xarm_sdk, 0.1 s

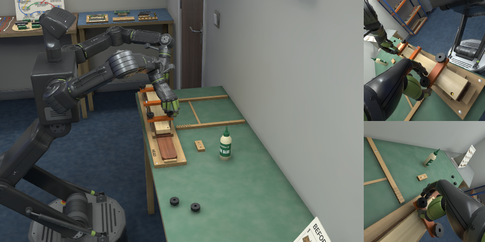R 491 -163 103, -1 0 -100, 50 -86 0, 37, tips 15 20 125, 24 72 126, 6 73 125, -10 40 66, -22 39 60. L 494 161 101, 0 2 -100, 43 90 1, 37, tips 15 -21 124, 24 -73 126, 6 -73 125, -10 -40 66, -21 -39 59. Base. Camera 235 -1685 916, 17 86 -48, 98 -20 0
right.set_servo_cartesian([491.2, -163.3, 102.9, -180.0, 0.6, 30.2])
right.set_gripper_position(328)
right.move_thumb(14.9, 20.4, 124.6)
right.move_index(23.7, 72.3, 125.7)
right.move_middle(6.2, 72.6, 125.0)
right.move_ring(-9.7, 39.8, 65.6)
right.move_little(-21.6, 39.3, 59.9)
left.set_servo_cartesian([493.6, 160.7, 101.2, 179.2, -0.4, 154.4])
left.set_gripper_position(327)
left.move_thumb(15.2, -21.0, 124.3)
left.move_index(23.8, -72.6, 125.8)
left.move_middle(6.5, -73.2, 125.4)
left.move_ring(-10.0, -40.1, 65.5)
left.move_little(-21.1, -38.9, 59.4)
base.move(0.0, 0.0, 0.0)

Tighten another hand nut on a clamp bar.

right.set_servo_cartesian([492.0, -163.6, 101.8, -179.8, 0.5, 57.8])
right.move_thumb(15.5, 20.1, 124.2)
right.move_index(23.8, 72.2, 125.7)
right.move_middle(6.2, 72.2, 124.9)
right.move_ring(-9.7, 40.3, 65.9)
right.move_little(-21.4, 39.1, 59.4)
left.set_servo_cartesian([494.0, 159.4, 101.8, 179.8, 0.0, 182.9])
left.set_gripper_position(328)
left.move_thumb(15.3, -21.5, 124.3)
left.move_index(23.8, -72.5, 125.8)
left.move_middle(6.5, -73.3, 125.4)
left.move_ring(-10.2, -40.1, 64.7)
left.move_little(-20.8, -38.9, 59.5)
base.move(-0.1, 0.1, 0.0)
